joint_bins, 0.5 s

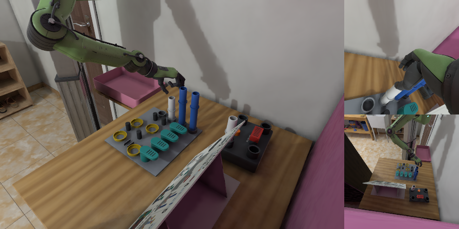R joints -40 54 111 -15 53, 358 -350 173, 29 6 -96, 95 7 29, 45, tips 15 17 124, 24 77 126, 6 77 125, -10 40 66. Torso joints 899. Base. Camera 170 -1147 662, 18 77 -61, 97 -22 0

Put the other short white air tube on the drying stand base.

125 132 120 134 126 118 128 128 128 128 128 128 128 128 128 128 128 128 128 128 128 128
